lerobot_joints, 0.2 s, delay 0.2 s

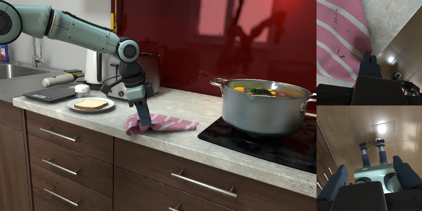R joints -50 24 -2 51 -22 112 39, 297 3 235, 0 0 -100, 0 -100 0, 94. L joints 8 3 -46 84 -2 54 -29, 212 618 46, 17 27 -95, 46 -87 -17, 2. Torso joints 217. Camera 634 -55 328, -47 83 -28, 86 51 5
{"right_j1.pos": -49.8, "right_j2.pos": 24.0, "right_j3.pos": -1.9, "right_j4.pos": 50.5, "right_j5.pos": -21.9, "right_j6.pos": 112.0, "right_j7.pos": 39.1, "right_grip.pos": 100, "left_j1.pos": 8.5, "left_j2.pos": 2.6, "left_j3.pos": -46.3, "left_j4.pos": 83.6, "left_j5.pos": -1.8, "left_j6.pos": 53.8, "left_j7.pos": -29.1, "left_grip.pos": 2, "t1.pos": 217.1}

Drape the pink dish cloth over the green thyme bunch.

{"right_j1.pos": -49.8, "right_j2.pos": 24.0, "right_j3.pos": -1.9, "right_j4.pos": 50.5, "right_j5.pos": -21.9, "right_j6.pos": 112.0, "right_j7.pos": 39.1, "right_grip.pos": 100, "left_j1.pos": 9.3, "left_j2.pos": 4.4, "left_j3.pos": -46.2, "left_j4.pos": 85.3, "left_j5.pos": 0.1, "left_j6.pos": 54.3, "left_j7.pos": -29.9, "left_grip.pos": 0, "t1.pos": 217.1}
